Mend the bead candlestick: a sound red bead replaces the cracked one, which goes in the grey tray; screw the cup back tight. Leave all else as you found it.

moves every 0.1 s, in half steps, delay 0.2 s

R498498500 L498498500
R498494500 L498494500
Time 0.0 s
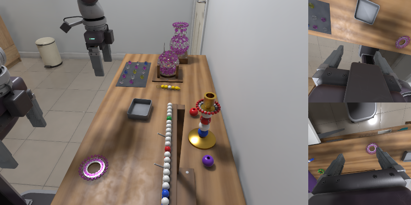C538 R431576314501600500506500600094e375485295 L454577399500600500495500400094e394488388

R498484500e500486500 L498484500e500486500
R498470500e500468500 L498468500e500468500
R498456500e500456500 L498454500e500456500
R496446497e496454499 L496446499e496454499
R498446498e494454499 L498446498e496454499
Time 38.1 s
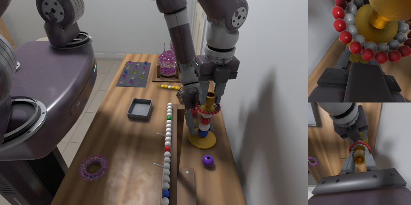C538 R536585359500600500595500530031e488484336 L537619361518573434403500474052e498514400

R498498500502384500500
R498498500502386500500
R498498500502386500500
R498498500502384500500
R498498500502386500500
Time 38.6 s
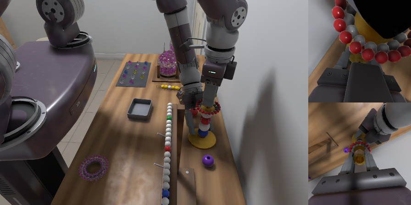C538 R536585359501600500523500597031e488484336 L537619361518573434403500474052e498514400

R498498500502386502500
R498498500502384502500
R498498500502384502500
R498498500502384500500
R498498500502386500500
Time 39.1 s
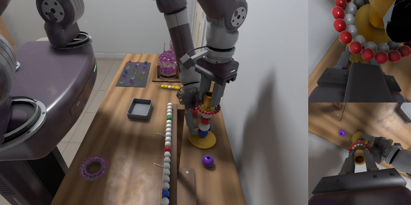C538 R536585359501600500428501569031e488484336 L537619361518573434403500474052e498514400

R498498500502386502500
R498496500500386500500
R498496500500386500500
R498496500500386500500
R498496500502392500500
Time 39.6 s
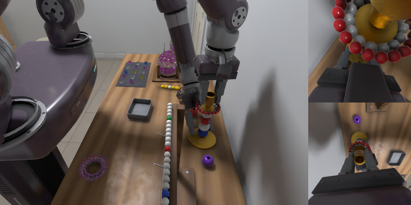C538 R536584359501600500403500474031e488484336 L537619361518573434403500474052e498514400

R498496500502430500500
hold
R498498500500496500500
hold
R498496500
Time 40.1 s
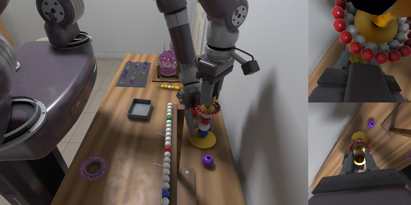C538 R536584359500600500429500430031e488483335 L537619361518573434403500474052e498514400

R498486500
R498474498 L496506499
R498458487 L495494503
R495450471 L493478515504500501500
R490462441 L489452537510500502500
R487482414 L482436558515498505537
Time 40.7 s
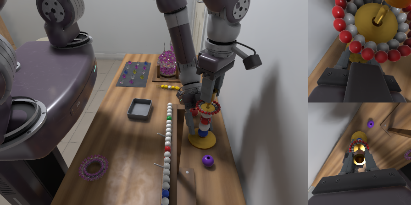C538 R536578357501600500429501430031e485479333 L536618361518573434403500474052e498512401

R485498400 L481426564519498505500
R486504398 L484424556523496508500
R485506402 L489432539527488511500
R488504410 L494446521526480513500
R490502431 L497452508526478513500
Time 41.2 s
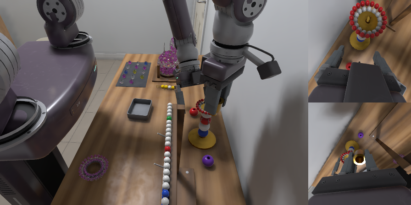C538 R533576335500600501429501430031e482473320 L532602375516583447404499471089e490491405

R492502454 L498450502528476513500
R496500477 L499450496528476513500
L502454490528476513500
L503460482526476515500
L504466476526476515500
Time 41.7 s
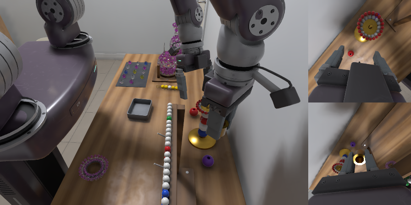C538 R531576322500600500429500430031e481472315 L532589376514595472413498451089e485476396

L506474467522472512500
L508482455520470512500
L511494441516468513500
L514504435512468512500
L511508447508476510500
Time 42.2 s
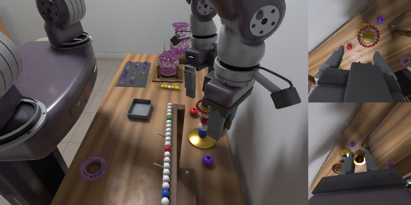C538 R531576322500600500429500430031e481472315 L534582368505600495427500431089e485477384

L507506463505484507500
L501504482
L499500496
hold
R498498502
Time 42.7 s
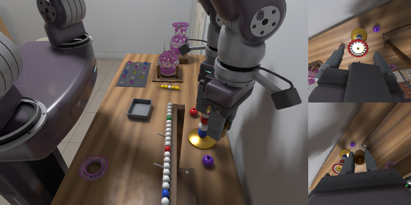C538 R532576322500600500429500430031e481472315 L536584358499600501439501421089e488482378

hold
hold
R498498502
R497498504
L497498504
hold
